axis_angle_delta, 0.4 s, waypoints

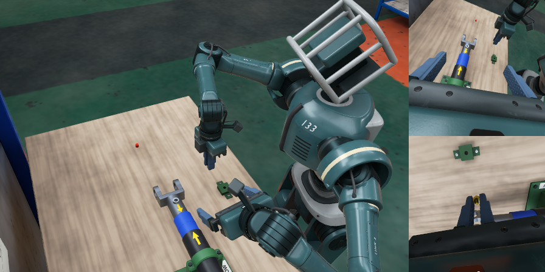R 386 -9 188, -1 -1 -100, -34 94 -1, 12. L 413 281 358, 23 -82 -52, -95 -32 7, 110. Base. Camera 573 798 1021, -15 -74 -66, -98 19 2

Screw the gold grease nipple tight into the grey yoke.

right position: 8.2 5.0 0.0; rotation: -0.01 -0.27 0.96 2.3; gripper: 0.8
left position: 0.0 0.0 0.0
base: 0.0 0.0 0.0
